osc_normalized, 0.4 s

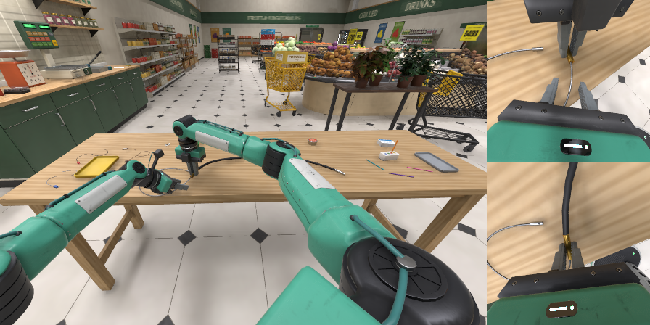R 750 -358 47, 0 -1 -100, -86 -51 0, 11. L 730 -286 32, 8 -74 -67, -99 -11 0, 42. Camera 122 -64 526, 61 -57 -54, -68 -73 0

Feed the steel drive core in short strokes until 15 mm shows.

[0.000, 0.000, 0.000, 0.000, 0.000, 0.000, 0.99, 0.040, 0.209, -0.059, -0.066, -0.010, -0.107, 0.24]
